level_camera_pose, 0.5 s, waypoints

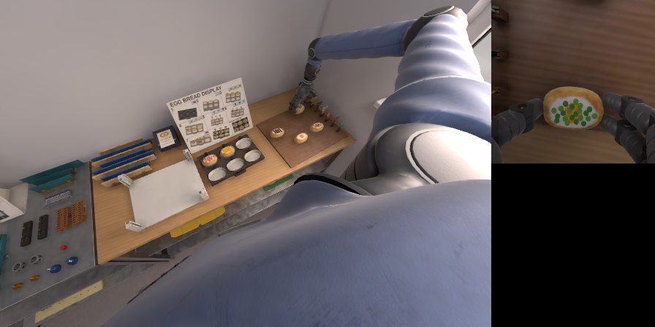R 346 799 874, 0 100 0, -83 0 -56, 71, tips 0 -48 177, 15 46 178, -15 45 178. Base. Head -31 60. Camera 857, 0 87 49, 100 0 0
R587700468500600500417500444071t500500500i500500500m500500500 B500500500 E500500

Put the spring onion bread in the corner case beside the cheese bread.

R570694456500600500417500445069t500501500i500498500m500499500
